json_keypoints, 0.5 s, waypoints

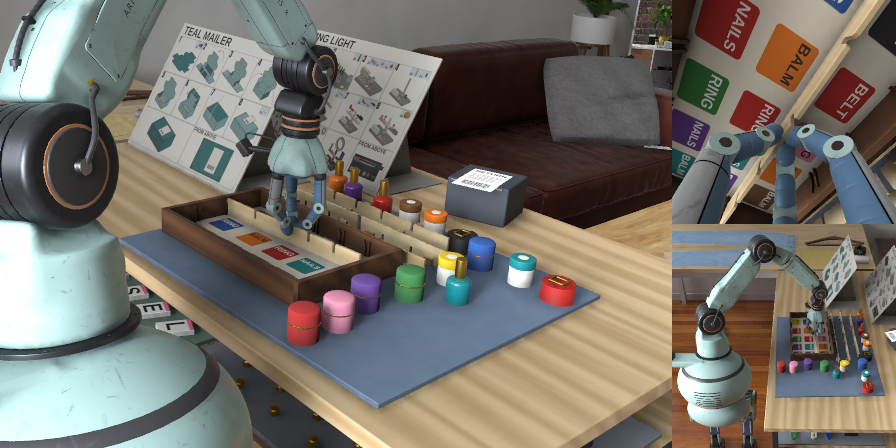R 153 -471 51, 0 4 -100, 6 -100 -4, 0, tips 0 -9 146, 4 5 146, -6 5 144. Base. Camera -789 271 518, 70 -62 -36, -64 -76 6
{"arm": {"points": [153.2, -475.4, 170.5, 152.2, -460.6, 51.0, 153.4, -480.6, 50.2], "thumb": [0.0, -8.8, 146.1], "index": [4.3, 5.2, 145.5], "middle": [-5.8, 5.2, 144.2]}, "base": [0.0, 0.0, 0.000]}

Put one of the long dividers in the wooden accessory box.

{"arm": {"points": [152.2, -475.3, 163.0, 151.4, -450.3, 43.8, 153.9, -491.9, 42.3], "thumb": [0.0, 13.9, 130.7], "index": [-19.8, -11.8, 123.5], "middle": [17.2, -9.8, 125.5]}, "base": [0.1, 0.2, 0.000]}
